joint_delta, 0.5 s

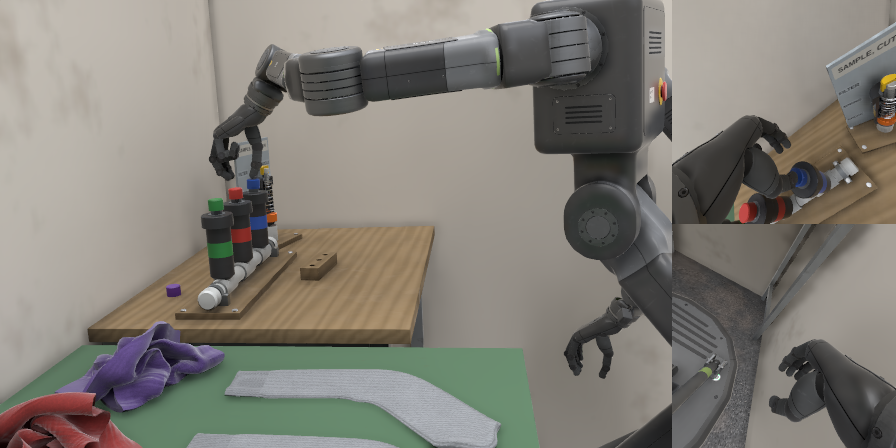R joints -41 14 -6 74 32 6 -18, 58 -281 477, 0 0 -100, 100 0 0, 40, tips 15 20 124, 21 74 126, 4 75 125, -12 75 122, -28 77 109. L joints 85 34 -80 79 53 -76 62, 626 204 996, 0 -2 -100, -96 -27 1, 35, tips 14 -21 124, 23 -71 126, 6 -71 125, -10 -41 66, -21 -39 60. Torso joints 310. Base. Camera -281 1353 1180, 51 -84 -20, -86 -51 -6

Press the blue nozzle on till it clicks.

R498499502504500498499501t500500500i500500500r500500500l500500500 L499503496510489495507532t503519500i500482500m500482500r500500500l500500500 T499 B500500500
